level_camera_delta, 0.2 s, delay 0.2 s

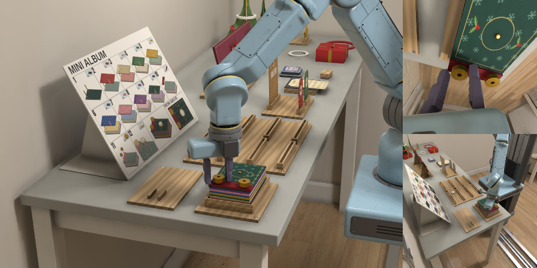R 39 614 1276, 0 100 0, 97 0 24, 33. Camera 683, -1 38 93, 100 2 0

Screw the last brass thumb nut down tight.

R493500510499404500500
